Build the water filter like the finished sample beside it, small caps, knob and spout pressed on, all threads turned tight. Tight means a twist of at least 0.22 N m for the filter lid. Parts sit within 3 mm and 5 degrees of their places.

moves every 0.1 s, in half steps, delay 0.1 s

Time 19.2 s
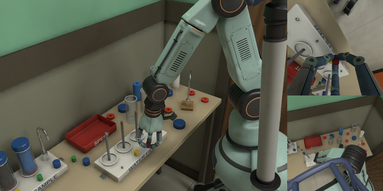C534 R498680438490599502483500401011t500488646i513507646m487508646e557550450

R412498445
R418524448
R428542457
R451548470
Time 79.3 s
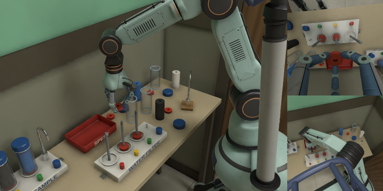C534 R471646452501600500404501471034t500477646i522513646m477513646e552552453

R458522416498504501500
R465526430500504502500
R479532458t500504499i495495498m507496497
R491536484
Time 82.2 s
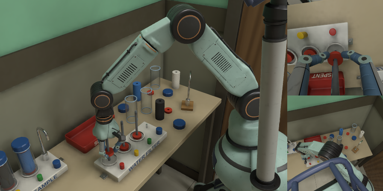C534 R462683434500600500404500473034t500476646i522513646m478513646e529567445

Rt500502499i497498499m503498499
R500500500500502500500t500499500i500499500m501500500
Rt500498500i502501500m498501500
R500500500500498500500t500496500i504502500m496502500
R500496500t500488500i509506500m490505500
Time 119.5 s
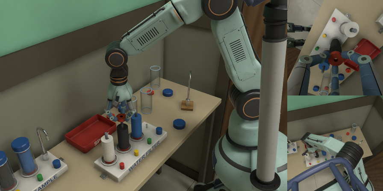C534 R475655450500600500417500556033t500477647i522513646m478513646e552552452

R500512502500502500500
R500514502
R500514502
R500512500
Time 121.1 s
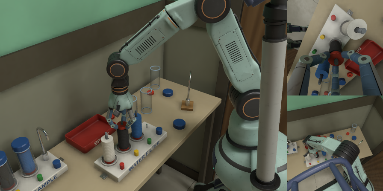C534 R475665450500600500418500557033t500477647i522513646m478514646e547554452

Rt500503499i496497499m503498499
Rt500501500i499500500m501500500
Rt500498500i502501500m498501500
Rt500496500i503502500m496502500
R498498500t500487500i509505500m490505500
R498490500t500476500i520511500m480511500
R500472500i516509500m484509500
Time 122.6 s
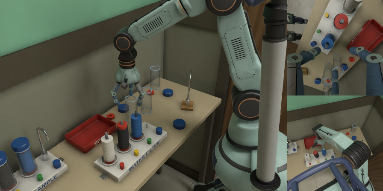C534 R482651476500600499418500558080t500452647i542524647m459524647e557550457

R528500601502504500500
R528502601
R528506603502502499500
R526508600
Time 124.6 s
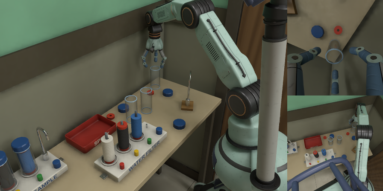C534 R511664581499600499423500564080t500452647i542524647m459524647e549577506

hold
hold
hold
hold
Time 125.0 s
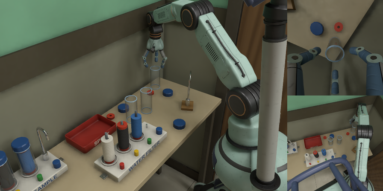C534 R511665583499600500423500564080t500452647i542524647m459524647e549579509

R500524498500500498500t500505500i496498500m504497500
R501546496
R500552498t500505500i496498500m504497500
R502542500t500505500i496497500m504497500
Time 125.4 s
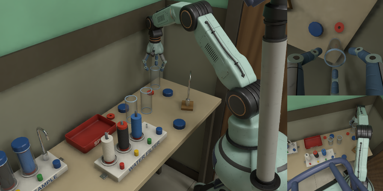C534 R511673582500600500423500564072t500456647i539522647m462522647e548581510

R502524500t500505500i496497500m504497500
Rt500505500i495497500m505498500
Rt500505500i495498500m505498500
R500500500t500505500i495498500m505498500
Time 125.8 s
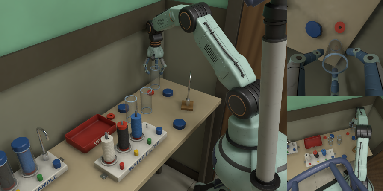C534 R512676582500600500423500564063t500461647i535520647m466520647e548582510

Rt500506500i495497500m505497500
Rt500506500i495497500m504497500
R500496500t500501500i498499500m500499500
R499476498t500506498i492495498m508495498
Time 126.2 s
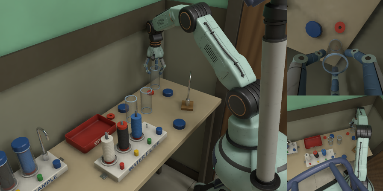C534 R512676582500600500423500564054t500466647i531518647m469518647e548582510

R496450491t500512496i485491494m515491494
R494426474t500517494i480488491m521488491
R489414458
R483416441
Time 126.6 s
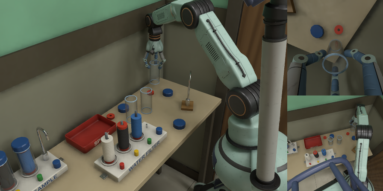C534 R510664579500600500423500564051t500467647i529517646m471517646e549577507

R480424428i481489493
R477434421
R475440414
R474448408
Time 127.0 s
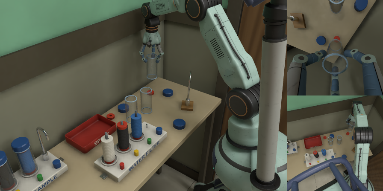C534 R506648563500600501423500564051t500467646i529517646m471517646e551566494

R475454406
R473460405
R472464401498498500500
R473468402
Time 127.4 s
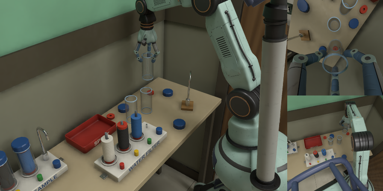C534 R500639542500600501423500564051t500467646i529517646m471517646e554557479

R473470402
R472474399
R470476399
R472478399
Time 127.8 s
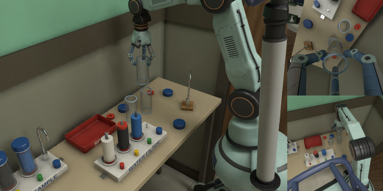C534 R494632520501600500423500564051t500467646i529517646m471517646e559551467

R472480399
R472484399
R470484399
R470486397m519487493
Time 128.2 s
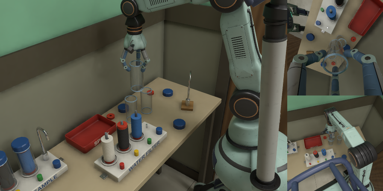C534 R488628498501600500423500564051t500467646i529517646m471517646e563548460

R470488397
R470492397
R470492397
R470496397
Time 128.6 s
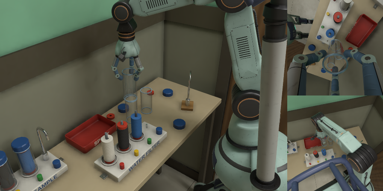C534 R482626475501600500423500564051t500467646i529517646m470517646e564548456

R472500399
R474504410
R479510423
R486524454
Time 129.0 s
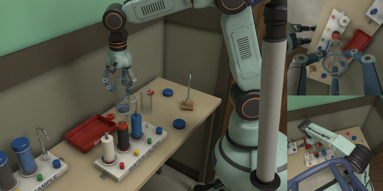C534 R476626454501600500423500564051t500467646i529517646m470517646e561548453

R494532482
R499522498
hold
R502500500
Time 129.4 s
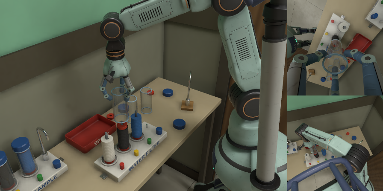C534 R475631450501600500423501564051t500467646i529517646m470517646e559549452

hold
R500502500
R500510500
R500520500
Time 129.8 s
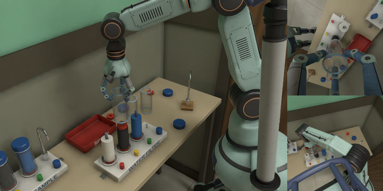C534 R475632450501600500423501564051t500467646i529517646m470517646e559549452

R500534500
R500550500
R502572500
R502590499
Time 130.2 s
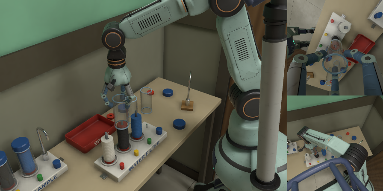C534 R475641450501600500423501564051t500467646i529517646m470517646e557550452

R500594498
R502590499
R502574500
R500550500
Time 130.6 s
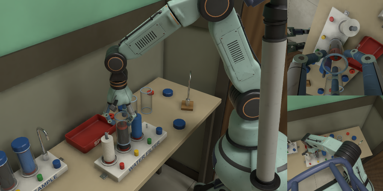C534 R475661450501600500423501564051t500467646i529517646m470517647e550553452

R500526500
hold
hold
hold
R500504500
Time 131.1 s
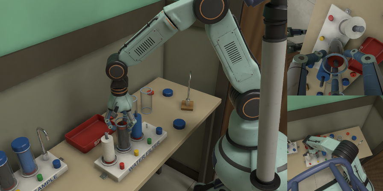C534 R475666450501600500423501564051t500467646i529517646m470517646e546555452

R498508501
R498508501
R498508500
R500508500
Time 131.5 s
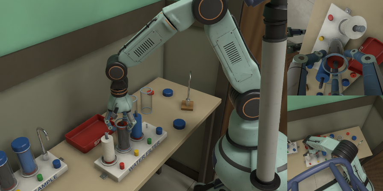C534 R475667450501600500423501564051t500467646i529517646m470517646e545555452

R500508500
R500506500
R500504500
R500502500
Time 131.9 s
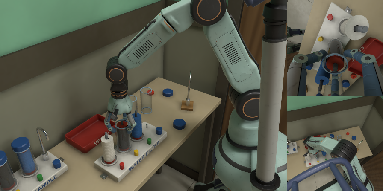C534 R475669450501600500423501564051t500467646i529517646m470517646e544556452

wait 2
R500502500t500508498i491494497m510493497
Rt500500501i499500500m501500500
Rt500498500i502501500m498501500
Rt500496500i503502500m496502500
R500498500t500492499i507504500m493504500
R500490500t500492500i507504500m493504500
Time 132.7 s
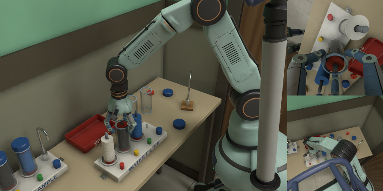C534 R475669450501600500423501564058t500463647i532519646m468519647e544556452

R500470500t500495500i505503500m496502500
R501450502i502501500
R504438517
R508438537500502500500
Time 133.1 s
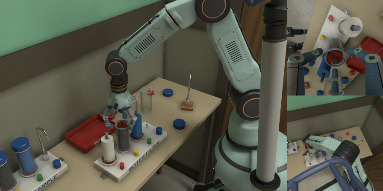C534 R475661451501600500423501564070t500457647i537522646m463521647e548554452

R514448563500504500500
R521460587500506500500
R524474600500508500500
R527484605500508500500
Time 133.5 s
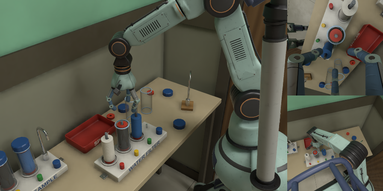C534 R479651466500600499425501566070t500457647i537522646m463521647e555551455

R527492605502506500500
R525498604502506499500
R525504604502508499500
R527508605502508500500
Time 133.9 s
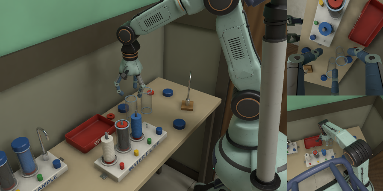C534 R485649489500600499429501570070t500457647i537522646m463521647e557550459

R528512603502506500500
R525516604502506499500
R525520604502506499500
R526524602502506500500
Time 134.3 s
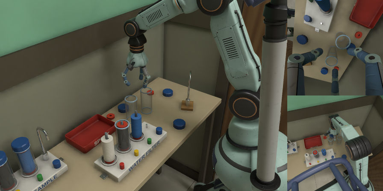C534 R490652511500600499432501574070t500457647i537522646m463521647e555552466

R526528600502508500500
R525532598502508500500
R525538598502506500500
R524542594502506500500
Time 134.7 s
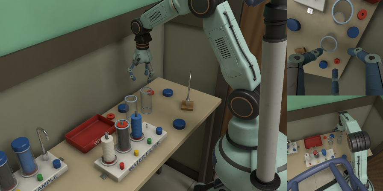C534 R496658533499600499436500577070t500457647i537522646m463521647e551557477

R524550592500506500500
R523558587500506500500
R520568581502506499500
R517576570
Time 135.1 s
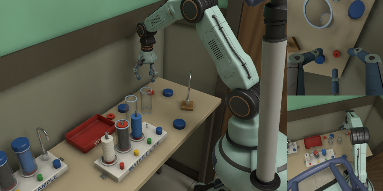C534 R501670553500600499440501580070t500457647i537522646m463521647e547566490

R514584555502504500500
R511586540
R507574524
R502554509
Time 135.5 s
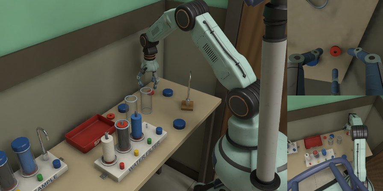C534 R504688564500600499442501581070t500457647i537522646m463521647e543577502

R500528500
hold
hold
hold
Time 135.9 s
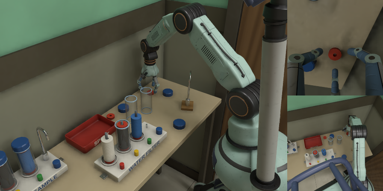C534 R504693565500600500442500581070t500457647i537522646m463521647e542581505

R500514500500502500500t500505500i496497500m504498500
R502528500
R502532500t500505500m504498500
R502526500t500505500i496498500m505497500
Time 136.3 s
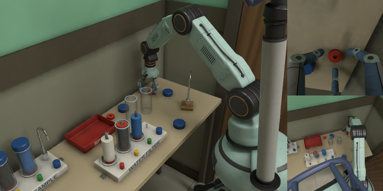C534 R504697565500600500442500582063t500461647i534520647m465520647e541582506

R500512500t500505500i496498500
Rt500505500i496498500m505497500
Rt500505500i496498500
R500502500t500505500i496498500m505498500
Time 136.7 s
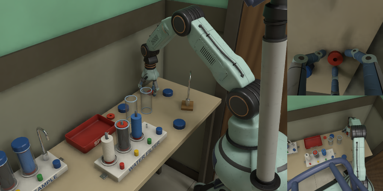C534 R504699565500600500442500582053t500467647i530517646m469517647e541584507

Rt500505500i496498500m505498500
Rt500505500i496498500m504498500
Rt500505500i496498500m504497500
Rt500505500i496498500m504497500
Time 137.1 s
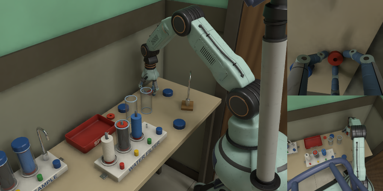C534 R504699565500600500442500582043t500473647i526515646m474515647e541584507

Rt500505500i496498500m504497500
Rt500505500i496498500m504498500
Rt500501500i499499500m501500500
Rt500503498i496497498m504497498
Rt500506497i493495497m508496497
R500498500i493496497
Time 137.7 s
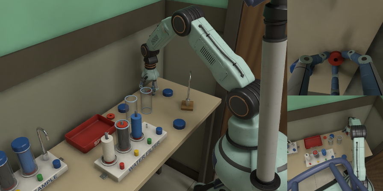C534 R504699565500600500442500582035t500477647i523513646m477513646e541584507

R500476500
R499448498
R497420487
R496404472
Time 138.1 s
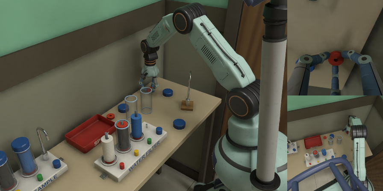C534 R504692564500600500442500582034t500477646i523513646m478513646e542581505

R492404455500502500500
R489412440
R488420427500502498500
R486432417499502498500
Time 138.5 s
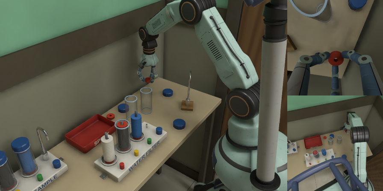C534 R502672554499600501443499582034t500477646i523513646m478513646e546568494

R484440408498502500500
R483448404
R484454400498504500500
R485460398
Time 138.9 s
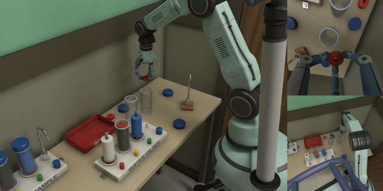C534 R499659533500600501444499583034t500477646i523513646m478513646e551558479

R483466396498502500500
R483472396498502500500
R482476393498504500500
R482480393i492497498m506495498
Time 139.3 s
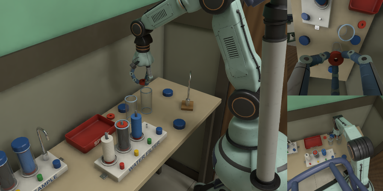C534 R496652510500600500446500584034t500477646i523513646m478513646e557551466

R482486393500502500500
R482490391
R482492391498502501500
R482496393498504501500
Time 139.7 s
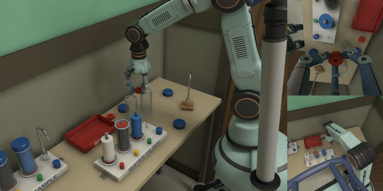C534 R492649487500600501448499585034t500477646i522514647m477512647e563548458

R483504404i494495497m507497497
R486514419498502500500
R491526451
R497534479
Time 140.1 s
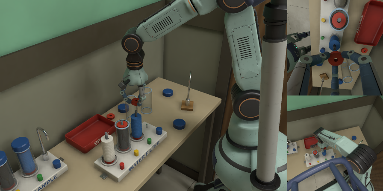C534 R489651468500600501449499586033t500477646i523513646m478513646e564547455

R499524496
hold
hold
R500500500
hold
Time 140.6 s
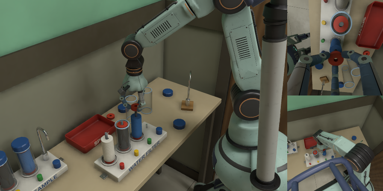C534 R488655466500600500450500586033t500477646i523513646m478513646e562548455

R500506502
R500510502
R501514502
R502512500i492497497m506496498
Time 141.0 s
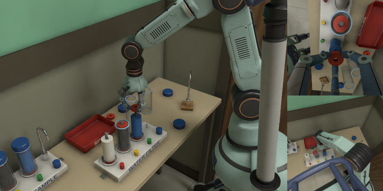C534 R488656467500600500450500586033t500477646i523513646m478513646e561548455

R500510500
R500510500
hold
hold
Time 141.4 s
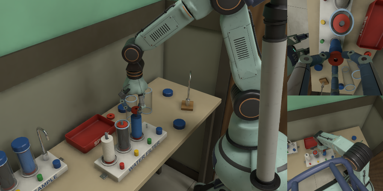C534 R488659467500600500450500586034t500477646i522514646m477512646e560549455

hold
R500514500
R500526500
R500528500
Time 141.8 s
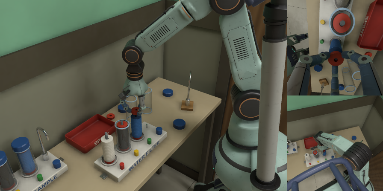C534 R489661467500600500450500586034t500477646i522514646m477513646e559549455

R500522500
R500514500t500505499i493495498m507497498
hold
hold
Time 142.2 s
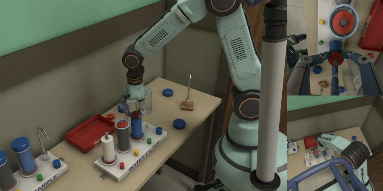C534 R488665467500600500450500586034t500477646i522514646m477512646e557550456

hold
R500500500500502500500t500504499i495496498m505498498
Rt500501499i498499499m502499499
Rt500499500i501501500m499500500
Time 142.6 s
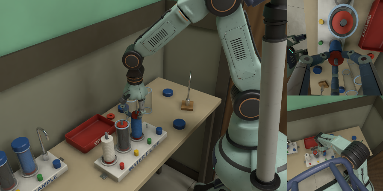C534 R488665467500600500450500587034t500477647i523513647m478513646e557550456

R500500500500498500500t500497500i503502500m497501500
R500496500t500495500i504503500m495503500
R500490502t500481500i514508500m486509500
R502472509t500477500i517509500m483510500
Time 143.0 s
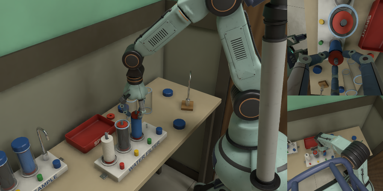C534 R488664467500600500450500586042t500473647i526516647m474515647e557550456

R504456519
R508448547500502500500i508504500
R513452575500504500500t500498500
R517468594500506500500
